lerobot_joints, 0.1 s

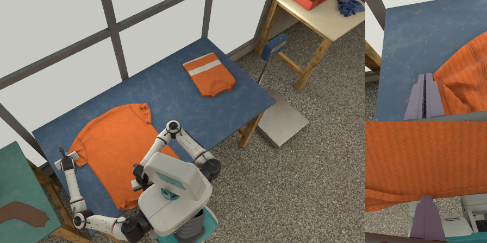R joints 87 2 -92 113 -85 82 128, 222 71 18, -19 6 -98, -30 -96 0, 0. L joints 56 36 -41 70 -138 64 18, 729 334 30, 66 -2 -75, -3 -100 0, 2. Torso joints 271. Base. Camera -229 217 1684, 37 -32 -87, -62 -79 3
{"right_j1.pos": 87.2, "right_j2.pos": 1.8, "right_j3.pos": -92.3, "right_j4.pos": 113.0, "right_j5.pos": -84.7, "right_j6.pos": 81.9, "right_j7.pos": 127.7, "right_grip.pos": 0, "left_j1.pos": 56.0, "left_j2.pos": 36.0, "left_j3.pos": -40.6, "left_j4.pos": 70.2, "left_j5.pos": -137.7, "left_j6.pos": 63.8, "left_j7.pos": 17.7, "left_grip.pos": 2, "t1.pos": 270.6, "forward.pos": 0.0, "left.pos": 0.0, "turn_left.pos": 0.0}

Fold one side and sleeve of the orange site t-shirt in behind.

{"right_j1.pos": 86.5, "right_j2.pos": 1.5, "right_j3.pos": -92.2, "right_j4.pos": 112.3, "right_j5.pos": -84.0, "right_j6.pos": 81.4, "right_j7.pos": 127.8, "right_grip.pos": 0, "left_j1.pos": 56.0, "left_j2.pos": 35.9, "left_j3.pos": -40.6, "left_j4.pos": 70.2, "left_j5.pos": -137.7, "left_j6.pos": 63.8, "left_j7.pos": 17.7, "left_grip.pos": 0, "t1.pos": 270.6, "forward.pos": 0.2, "left.pos": 0.0, "turn_left.pos": 0.0}
